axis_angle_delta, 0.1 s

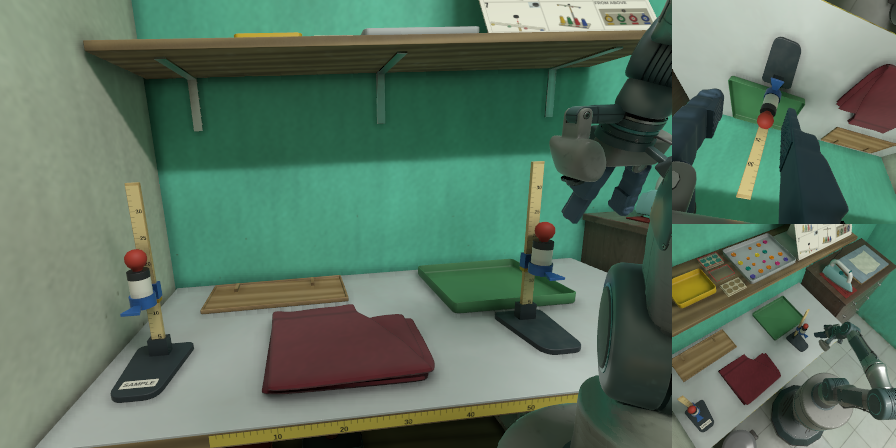R 282 -202 1074, 49 -11 -87, 23 97 1, 70. Base. Camera -111 369 1196, 92 -34 -21, -35 -93 -4

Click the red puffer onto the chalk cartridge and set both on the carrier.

done
